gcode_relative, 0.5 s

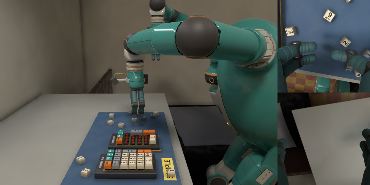R 392 -133 221, 0 0 -100, 0 100 0, 126, tips 0 -75 146, 12 74 147, -12 74 147. L 445 248 64, 0 1 -100, 28 -96 -1, 22, tips 0 20 130, 12 -18 131, -12 -19 131. Camera 337 1071 349, 11 -96 -25, -99 -12 -1

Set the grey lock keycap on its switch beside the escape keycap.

T2 G91 G1 X-35.8 Y-60.1 Z-15.5 A-0.2 B-0.6 C50.4 S21.4
